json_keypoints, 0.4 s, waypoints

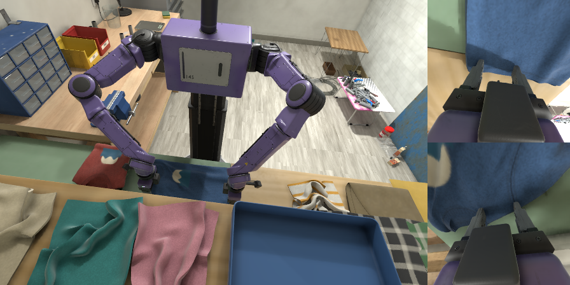R 471 -177 803, 0 0 -100, 100 0 0, 64. L 475 176 803, 0 0 -100, -100 0 0, 64. Base. Camera 913 91 1686, -65 -2 -76, -11 99 6
{"right": {"points": [470.7, -177.5, 922.7, 429.2, -177.0, 802.5, 513.1, -177.1, 802.9]}, "left": {"points": [475.1, 175.5, 922.5, 433.4, 176.0, 802.5, 517.2, 176.0, 802.6]}, "base": [0.0, 0.0, 0.000]}

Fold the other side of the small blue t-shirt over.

{"right": {"points": [470.3, -177.1, 915.3, 428.9, -176.7, 795.2, 512.7, -176.7, 795.5]}, "left": {"points": [474.5, 175.9, 915.8, 432.8, 176.4, 795.7, 516.6, 176.3, 795.8]}}
